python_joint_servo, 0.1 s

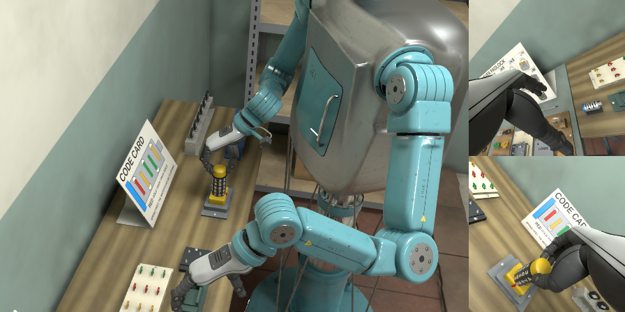R joints 15 18 -59 122 -16 -100 68, 333 -72 926, 0 0 -100, 98 -20 0, 27, tips 16 25 124, 21 68 125, 4 66 125. L joints 12 37 9 112 37 -84 6, 457 397 1029, 0 0 -100, -100 0 0, 96, tips 15 12 123, 21 -106 124, 4 -106 125. Torso joints 431. Base. Camera 589 965 1833, -21 -75 -63, -97 24 5
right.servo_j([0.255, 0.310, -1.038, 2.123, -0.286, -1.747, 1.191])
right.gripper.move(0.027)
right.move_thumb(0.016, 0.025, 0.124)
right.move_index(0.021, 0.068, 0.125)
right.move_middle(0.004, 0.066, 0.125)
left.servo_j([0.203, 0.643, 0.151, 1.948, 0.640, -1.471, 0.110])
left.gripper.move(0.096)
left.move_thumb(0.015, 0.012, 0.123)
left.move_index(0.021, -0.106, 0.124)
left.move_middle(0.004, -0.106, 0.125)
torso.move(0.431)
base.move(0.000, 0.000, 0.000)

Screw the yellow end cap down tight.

right.servo_j([0.255, 0.309, -1.037, 2.126, -0.287, -1.750, 1.189])
right.gripper.move(0.012)
right.move_thumb(0.017, 0.038, 0.121)
right.move_index(0.020, 0.060, 0.123)
right.move_middle(0.004, 0.062, 0.123)
left.servo_j([0.202, 0.643, 0.151, 1.948, 0.640, -1.471, 0.110])
